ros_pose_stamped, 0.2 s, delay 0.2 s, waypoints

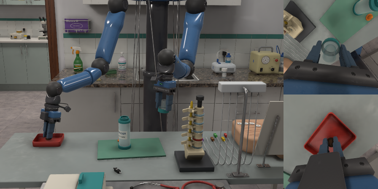R 524 -500 38, 21 -14 -97, -54 -84 0, 17. L 531 51 200, 7 -3 -100, -69 -72 -3, 51. Base. Camera 1847 41 634, -96 -7 -28, -7 100 1
right_pose: {position: {x: 0.5236, y: -0.4997, z: 0.0376}, orientation: {x: 0.953, y: -0.277, z: 0.122, w: 0.036}}
right_gripper: {position: 0.0167}
left_pose: {position: {x: 0.5314, y: 0.0509, z: 0.2004}, orientation: {x: -0.928, y: 0.371, z: -0.040, w: 0.000}}
left_gripper: {position: 0.0509}
base: {forward: 0.0000, left: 0.0000, turn_left: 0.000}

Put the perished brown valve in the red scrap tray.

right_pose: {position: {x: 0.5227, y: -0.4988, z: 0.0283}, orientation: {x: 0.953, y: -0.277, z: 0.122, w: 0.036}}
right_gripper: {position: 0.0356}
left_pose: {position: {x: 0.5318, y: 0.0511, z: 0.2005}, orientation: {x: -0.928, y: 0.371, z: -0.039, w: 0.001}}
left_gripper: {position: 0.0410}
base: {forward: -0.0001, left: -0.0002, turn_left: 0.000}
